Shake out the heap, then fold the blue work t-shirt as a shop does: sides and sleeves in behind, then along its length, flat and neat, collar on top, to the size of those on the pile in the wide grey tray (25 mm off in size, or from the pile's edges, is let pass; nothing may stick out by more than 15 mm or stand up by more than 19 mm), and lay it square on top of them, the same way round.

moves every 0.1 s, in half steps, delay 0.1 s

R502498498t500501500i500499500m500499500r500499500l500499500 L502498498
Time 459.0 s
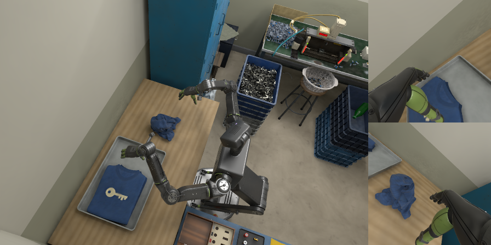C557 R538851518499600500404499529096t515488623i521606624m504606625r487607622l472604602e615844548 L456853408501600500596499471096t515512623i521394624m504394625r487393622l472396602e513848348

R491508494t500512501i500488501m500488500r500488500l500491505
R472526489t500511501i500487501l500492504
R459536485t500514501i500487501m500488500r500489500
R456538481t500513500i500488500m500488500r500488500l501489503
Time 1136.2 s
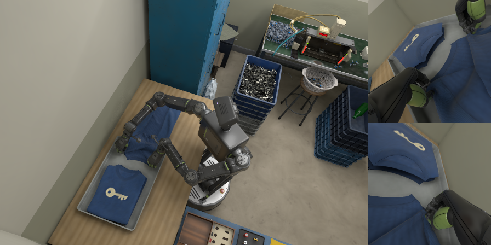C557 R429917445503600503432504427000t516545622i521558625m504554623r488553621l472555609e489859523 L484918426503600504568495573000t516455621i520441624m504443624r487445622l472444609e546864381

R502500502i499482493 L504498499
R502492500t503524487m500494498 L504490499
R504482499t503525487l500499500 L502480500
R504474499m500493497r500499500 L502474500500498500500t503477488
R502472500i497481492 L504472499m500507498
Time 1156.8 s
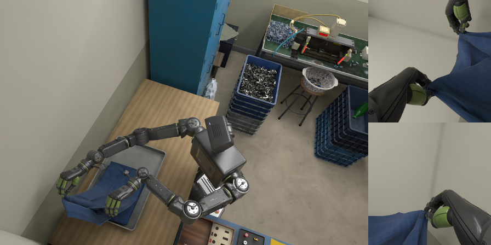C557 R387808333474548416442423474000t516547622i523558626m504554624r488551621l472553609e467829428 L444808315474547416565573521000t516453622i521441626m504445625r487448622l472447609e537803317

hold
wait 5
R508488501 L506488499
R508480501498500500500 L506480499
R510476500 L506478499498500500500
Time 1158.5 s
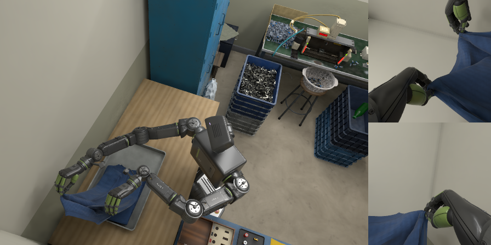C557 R388799333473545415442422477000t516547622i523558626m504554624r488551621l472553609e467825428 L445800314474545415565574519000t516453622i521441626m504445625r487448622l472447609e538799317

hold
hold
hold
hold
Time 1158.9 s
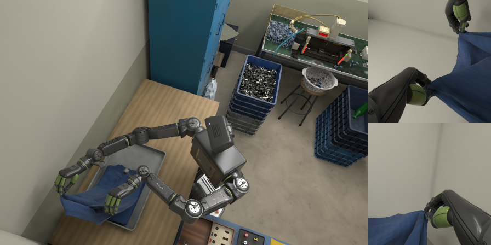C557 R388800333473545415442422477000t516547622i523558626m504554624r488551621l472553609e467825428 L445800314474545415565574519000t516453622i521441626m504445625r487448622l472447609e538799317

L504496499
hold
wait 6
R508504499e501506496 L504506499e499508504
R508520499e501522496 L504522499e499522504
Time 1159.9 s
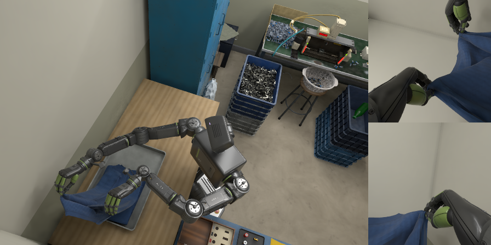C557 R388800333473545415442422477000t516547622i523558626m504554624r488551621l472553609e467825428 L445800314474545415565574519000t516453622i521441626m504445625r487448622l472447609e538799317

R506538501e501540494 L504538499e496540503
R506546501e501548496 L504546499e496548501
R508546501e501548496 L504548499e496550501
R506542501e501544496 L506542499e496546503
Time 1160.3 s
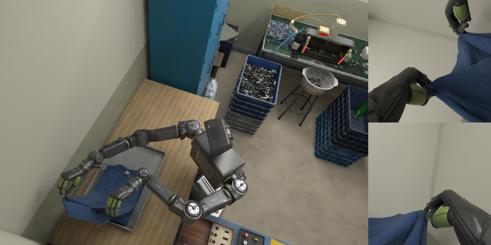C557 R388810333473545415442422477000t516547622i523558626m504554624r488551621l472553609e467835428 L445810314474545415565574519000t516453622i521441626m504445625r487448622l472447609e538808317

R506536501e501542494 L506538499e498544502
R508532501e501540494 L504534499e499542504
R508522499e501530492 L504524499e497536507
R506508499 L504508499
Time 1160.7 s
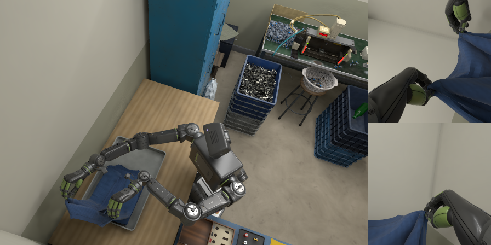C557 R389818333473545415442422477000t516547622i523558626m504554624r488551621l472553609e467843428 L445818314474545415565574519000t516453622i521441626m504445625r487448622l472447609e538817317

hold
hold
hold
hold
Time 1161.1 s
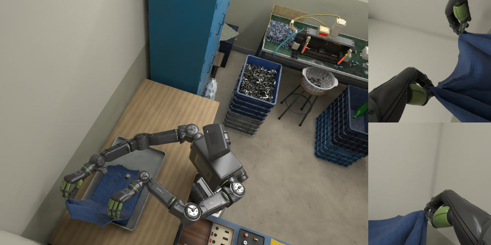C557 R389818333473545415442422477000t516547622i523558626m504554624r488551621l472553609e467843428 L445818314474545415565574519000t516453622i521441626m504445625r487448622l472447609e538817317

hold
hold
hold
hold
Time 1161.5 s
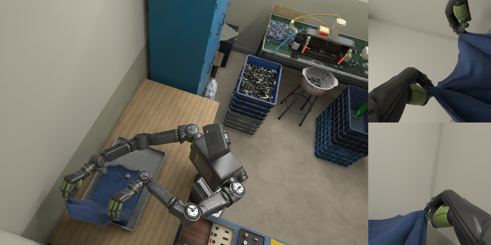C557 R388818333473545415442422477000t516547622i523558626m504554624r488551621l472553609e467843428 L445818314474545415565574519000t516453622i521441626m504445625r487448622l472447609e538817317

hold
hold
hold
R506512501504500499500 L504512501502498500500
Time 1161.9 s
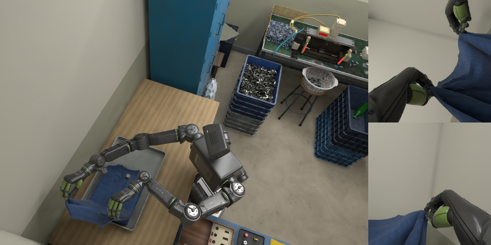C557 R388818333473545415442422477000t516547622i523558626m504554624r488551621l472553609e467843428 L445818314474545415565574519000t516453622i521441626m504445625r487448622l472447609e538817317

R507526503506500499500 L504528501506498499500
R507534505506500499500 L502536502506500499500
R507534503506500499500 L504534501506500499500
R507532503508500499500 L504532501506500499500
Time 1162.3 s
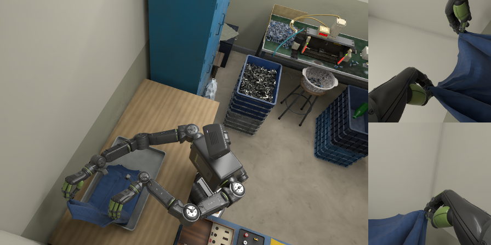C557 R388826334474549417441423474000t516547622i523558626m504554624r488551621l472553609e466846430 L445826315475549416565572522000t516453622i521441626m504445625r487448622l472447609e537821317

R507532503508500499500 L504532501508500499500
R507532503508500499500 L505534503508500499500
R507530505508500497500 L505532505508500499500
R511524514506498497500 L506526513506500497500e497506505
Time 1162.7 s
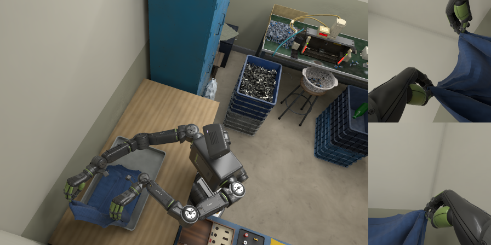C557 R389833334474554420440426469000t516547622i523558626m504554624r488551621l472553609e466849432 L445833316475554419566570526000t516453622i521441626m504445625r487448622l472447609e537825316

R514516524506498499500 L510518525506500497500
R516512532508500501500 L514512532508500497500
R516510532508500499500 L515512530508500499500
R517512529508498499500 L515514528508500499500
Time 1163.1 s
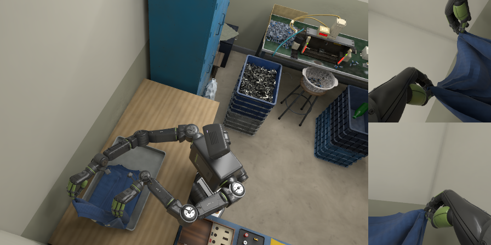C557 R391837341475558423440428465000t516547622i523558626m504554624r488551621l472553609e465851440 L447837322476558422567568530000t516453622i521441626m504445625r487448622l472447609e536825318

R517512525508498499500 L513514526508500497500
R511506514 L507506517
R507500505502500500500 L505500505
hold
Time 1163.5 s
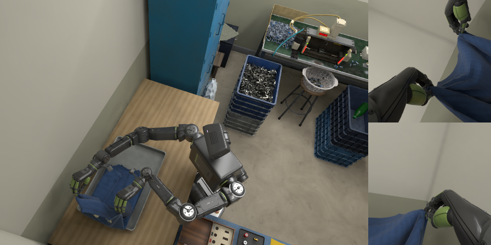C557 R392840344476561425439430462000t516547622i523558626m504554624r488551621l472553609e465852444 L448840326477561424568566532000t516453622i521441626m504445625r487448622l472447609e535826319

hold
hold
hold
R502494500
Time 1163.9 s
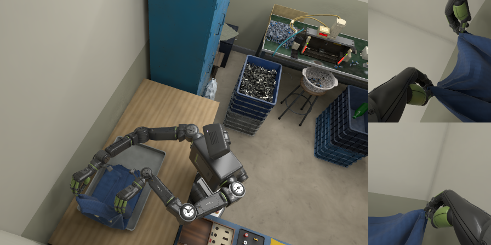C557 R392840344476561425439430462000t516547622i523558626m504554624r488551621l472553609e465852445 L448840326477561424568566532000t516453622i521441626m504445625r487448622l472447609e535826319

R500494500
hold
hold
hold
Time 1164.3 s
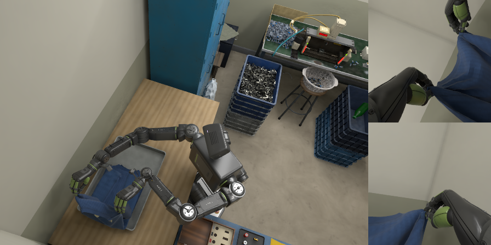C557 R392839344476561425439430462000t516547622i523558626m504554624r488551621l472553609e465851444 L448840326477561424568566532000t516453622i521441626m504445625r487448622l472447609e535826319

hold
hold
hold
hold
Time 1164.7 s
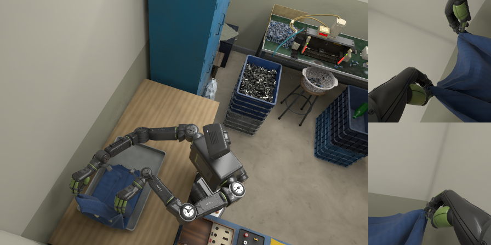C557 R392839344476561425439430462000t516547622i523558626m504554624r488551621l472553609e465851444 L448840326477561424568566532000t516453622i521441626m504445625r487448622l472447609e535826319

hold
hold
hold
hold
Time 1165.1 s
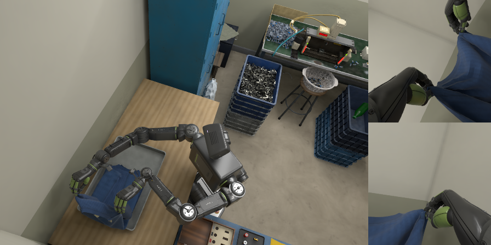C557 R392839344476561425439430462000t516547622i523558626m504554624r488551621l472553609e465851444 L448840326477561424568566532000t516453622i521441626m504445625r487448622l472447609e535826319

hold
hold
hold
hold
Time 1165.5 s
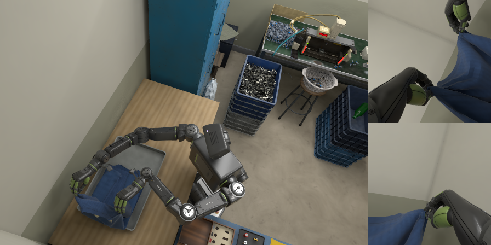C557 R392839344476561425439430462000t516547622i523558626m504554624r488551621l472553609e465851444 L448840326477561424568566532000t516453622i521441626m504445625r487448622l472447609e535826319

hold
hold
hold
hold
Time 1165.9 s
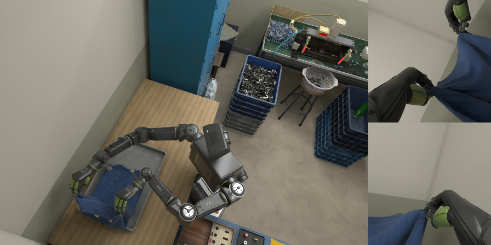C557 R392839344476561425439430462000t516547622i523558626m504554624r488551621l472553609e465851444 L448840326477561424568566532000t516453622i521441626m504445625r487448622l472447609e535826319

hold
hold
hold
hold
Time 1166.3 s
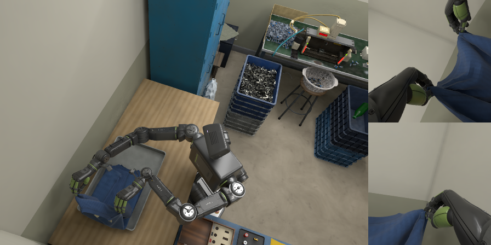C557 R392839344476561425439430462000t516547622i523558626m504554624r488551621l472553609e465851444 L448840326477561424568566532000t516453622i521441626m504445625r487448622l472447609e535826319

hold
hold
hold
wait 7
R506496499506500499500 L494498503506500499500
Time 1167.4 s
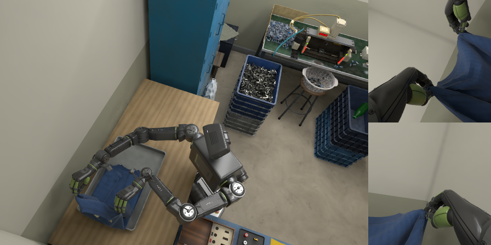C557 R392839344476561425439430462000t516547622i523558626m504554624r488551621l472553609e465851444 L448840326477561424568566532000t516453622i521441626m504445625r487448622l472447609e535826319

R508496497511500496500 L487496504513500496500
R509496496513500496500 L485496505515500495500
R508498497515500495500 L485496505513500496500
R508496497515500495500 L485496505513500496500
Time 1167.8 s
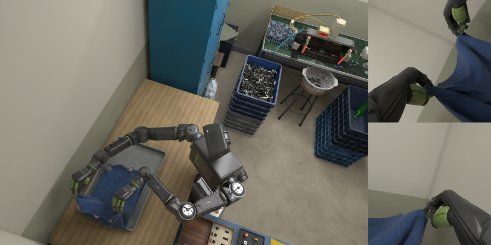C557 R392840344478568430438435457000t516547622i523558626m504554624r488551621l472553609e465848443 L445840327479568429570561538000t516453622i521441626m504445625r487448622l472447609e533827322

R507496495513500494500 L485496505515502495500
R508496497513500494500 L485496505515502495500e492492522
R508498497513500496500 L485498505514500498500e494488523
R506506499512500498500 L492506503510500498500e497492515
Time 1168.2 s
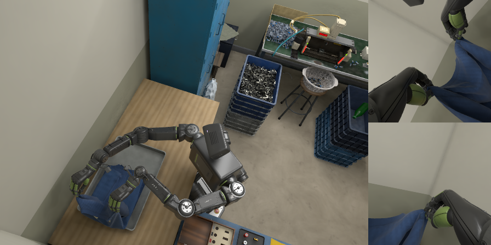C557 R393840344481576437435443450000t516547622i523558626m504554624r488551621l472553609e465843440 L441840328482576438572553544000t516453622i521441626m504445625r487448622l472447609e532825327

R504516501510500498500 L500516502508500497500e501498504
R504518501508500497500 L504518501508500499500
R504518501508500497500 L504518501508500499500
R504520501508500499500 L504520499508500497500
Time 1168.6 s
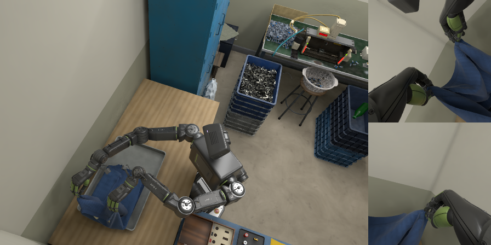C557 R393844344483580443434448446000t516547622i523558626m504554624r488551621l472553609e465843439 L440844329483580442573549547000t516453622i521441626m504445625r487448622l472447609e532825327

R506518501508500499500 L504520499508500497500
R506518501508500497500 L504520501508500499500
R504518501508500497500 L504518501508500499500
R504510499 L504510499506500499500
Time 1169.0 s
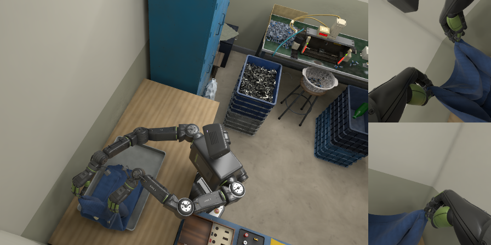C557 R393849345485584447433452443000t516547622i523558626m504554624r488551621l472553609e465844438 L440849329485583447574545550000t516453622i521441626m504445625r487448622l472447609e531828326

hold
L504498499
hold
hold
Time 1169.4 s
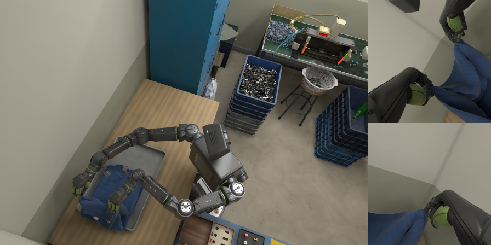C557 R393850344485584448433453443000t516547622i523558626m504554624r488551621l472553609e465844438 L440850329485585449574544551000t516453622i521441626m504445625r487448622l472447609e531828326

hold
hold
hold
hold
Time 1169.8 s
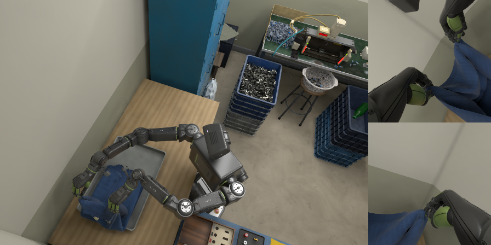C557 R393850344485584448433453443000t516547622i523558626m504554624r488551621l472553609e465844438 L440850329485584449574544550000t516453622i521441626m504445625r487448622l472447609e531828326

hold
hold
hold
hold
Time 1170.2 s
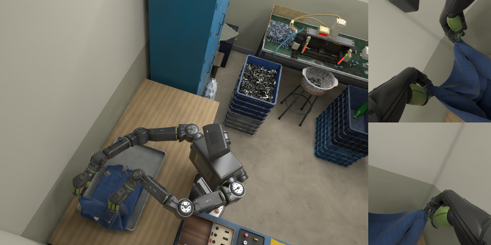C557 R393850344485584448433453443000t516547622i523558626m504554624r488551621l472553609e465844438 L440850329485584449574544550000t516453622i521441626m504445625r487448622l472447609e531828326

hold
hold
hold
hold
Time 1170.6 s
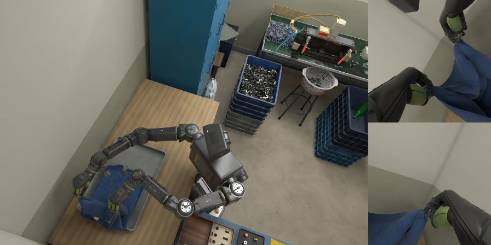C557 R393850344485584448433453443000t516547622i523558626m504554624r488551621l472553609e465844438 L440850329485584449574544550000t516453622i521441626m504445625r487448622l472447609e531828326

hold
hold
hold
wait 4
R504504509 L509506506
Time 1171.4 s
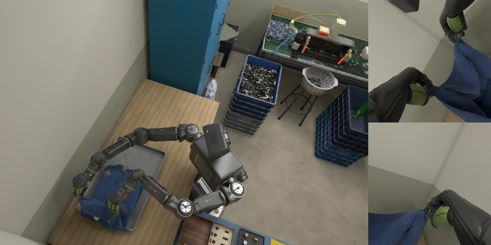C557 R393850344485584448433453443000t516547622i523558626m504554624r488551621l472553609e465844438 L440850329485584449574544550000t516453622i521441626m504445625r487448622l472447609e531828326

R503512518e499506518 L515514514
R504516524 L517518515
R504514524 L517516515
R504514522 L517516515
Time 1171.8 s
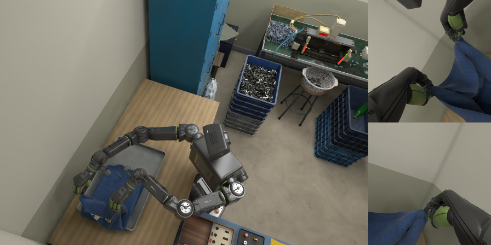C557 R393853348485584448433453443000t516547622i523558626m504554624r488551621l472553609e465846443 L442853332485584448574544550000t516453622i521441626m504445625r487448622l472447609e531830325

R504514520 L517518517498500498500
R504514522 L515520518
R505516526 L516518522
R507516527 L516518522
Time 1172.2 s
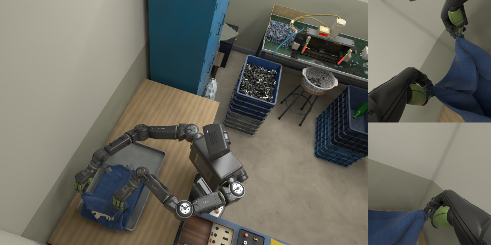C557 R393857353485584448433453443000t516547622i523558626m504554624r488551621l472553609e465848448 L445858336486584448575544550000t516453622i521441626m504445625r487448622l472447609e531833325

R507516525 L516518522
R507518525 L516518522
R508516523 L514516520e499502506
R505508515 L510510512e501498504
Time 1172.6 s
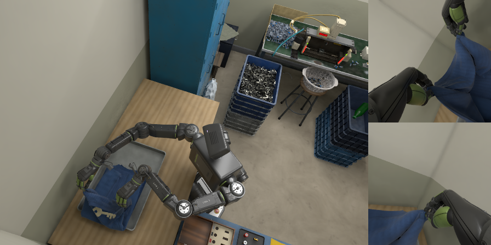C557 R394861359485584448433453443000t516547622i523558626m504554624r488551621l472553609e466851454 L448862341485584448575544550000t516453622i521441626m504445625r487448622l472447609e530834326

Le500502502
R504496499
hold
R504500499
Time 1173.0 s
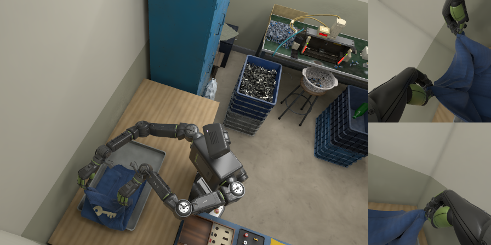C557 R394862360485584448433453443000t516547622i523558626m504554624r488551621l472553609e466851455 L448863342486584448575544550000t516453622i521441626m504445625r487448622l472447609e530835326

hold
R502498502
hold
hold
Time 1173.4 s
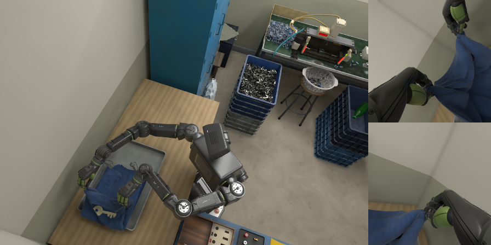C557 R394862360485584448433453443000t516547622i523558626m504554624r488551621l472553609e466851455 L448863342486584448575544550000t516453622i521441626m504445625r487448622l472447609e530835326

R504498499
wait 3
L504498499
hold
hold
R501496496 L501498496 B499499500
R501496492 L501498492 B497498500
R500496488 L500496488 B495496500
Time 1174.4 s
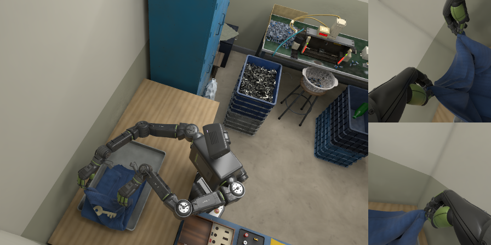C557 R393862360485584448433453443000t516547622i523558626m504554624r488551621l472553609e466851455 L448863342486584448575544550000t516453622i521441626m504445625r487448622l472447609e531835327

R499496486 L499496486 B493495500
R497496482 L497496482 B492494500
R494496479500502502500 L494498477 B491493500
R495496472 L493498473 B489492500
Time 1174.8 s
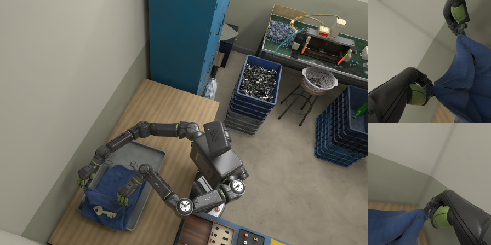C557 R393862360485584448433453443000t516547622i523558626m504554624r488551621l472553609e467851454 L448863342486584448575544550000t516453622i521441626m504445625r487448622l472447609e533835329

R493498471 L493498471 B488491500
R493496473 L493496473 B488491500
R493496473 L493496473 B488491500
R493498471 L493498471 B488491500
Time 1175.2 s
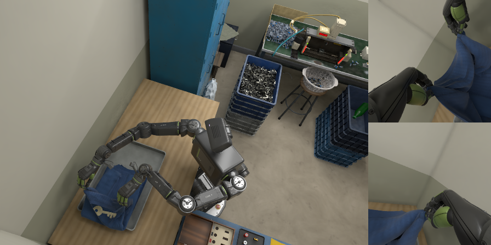C557 R393862360484584449433453443000t516547622i523558626m504554624r488551621l472553609e469850452 L448863342486584448575544550000t516453622i521441626m504445625r487448622l472447609e536835333

R493496471 L492498469 B488491500
R493496473 L493498473 B488491500
R495498474 L495496474 B489492500
R496496478 L496496478 B490493500
